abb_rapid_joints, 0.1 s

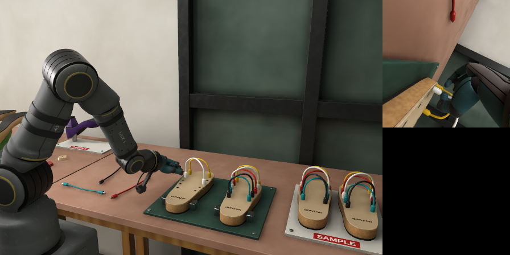R joints 79 26 55 138 -4 -41 -95, 484 -195 58, 50 -75 -42, 83 56 -1, 5, tips 12 27 90, 15 52 93, 5 37 53. Torso joints 428. Base. Camera -370 -593 454, 89 38 -26, 39 -92 -1
MoveAbsJ [79.2,25.6,54.9,138.0,-3.8,-40.9,-95.1], vmax, fine, tool0;
g_MoveTo 5.5;
Set_thumb [12.1,26.6,89.8];
Set_index [14.7,52.1,92.7];
Set_middle [5.3,37.3,53.4];
Set_torso [427.9];
Set_base [0.0,0.0,0.0];

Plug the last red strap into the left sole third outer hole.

MoveAbsJ [94.2,10.7,70.5,138.4,-10.0,-25.6,-73.8], vmax, fine, tool0;
g_MoveTo 10.1;
Set_thumb [14.1,23.6,89.9];
Set_index [14.0,55.5,91.9];
Set_middle [5.3,36.3,60.4];
Set_base [0.1,0.1,0.0];
